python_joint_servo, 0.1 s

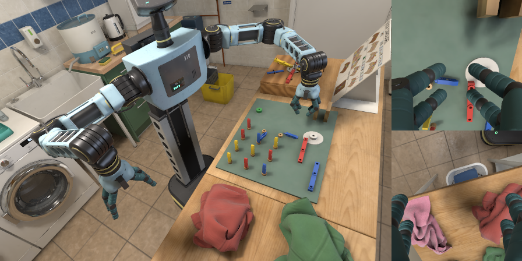R joints -51 85 69 114 -86 108 110, 361 -440 258, 0 0 -100, 0 100 0, 112, tips 19 -66 131, 19 66 131, -19 66 131, -19 -66 131. L joints 80 57 -85 93 -96 87 51, 504 301 125, -1 0 -100, 96 28 0, 26, tips 19 21 131, 19 -21 131, -19 -21 131, -19 21 131. Torso joints 724. Base. Camera 796 -450 776, -62 40 -68, 67 71 -19
right.servo_j([-0.888, 1.478, 1.200, 1.987, -1.499, 1.877, 1.915])
right.gripper.move(0.112)
right.move_thumb(0.019, -0.066, 0.131)
right.move_index(0.019, 0.066, 0.131)
right.move_middle(-0.019, 0.066, 0.131)
right.move_ring(-0.019, -0.066, 0.131)
left.servo_j([1.394, 1.003, -1.480, 1.618, -1.669, 1.522, 0.894])
left.gripper.move(0.026)
left.move_thumb(0.019, 0.021, 0.131)
left.move_index(0.019, -0.021, 0.131)
left.move_middle(-0.019, -0.021, 0.131)
left.move_ring(-0.019, 0.021, 0.131)
torso.move(0.724)
base.move(0.000, 0.000, 0.000)

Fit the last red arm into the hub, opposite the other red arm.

right.servo_j([-0.888, 1.475, 1.201, 1.988, -1.499, 1.879, 1.915])
left.servo_j([1.390, 0.752, -1.484, 1.430, -1.700, 1.511, 0.975])
left.gripper.move(0.025)
left.move_thumb(0.019, 0.020, 0.131)
left.move_middle(-0.019, -0.020, 0.131)
left.move_ring(-0.019, 0.019, 0.131)
